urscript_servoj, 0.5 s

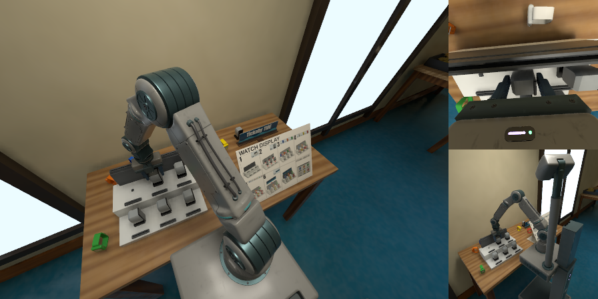R joints -14 36 11 106 -10 39 36, 519 194 141, 0 0 -100, -8 -100 0, 56. Torso joints 597. Base. Camera -7 113 787, 59 -32 -74, -47 -88 0
servoj([-0.2526, 0.6268, 0.1896, 1.8531, -0.1764, 0.6778, 0.6289])
rq_move(126)
set_torso([0.597])
set_base([0.000, 0.000, 0.0000])

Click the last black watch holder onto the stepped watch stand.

servoj([-0.2374, 0.5593, 0.2030, 1.8411, -0.1554, 0.7573, 0.6121])
set_base([0.000, 0.000, 0.0002])
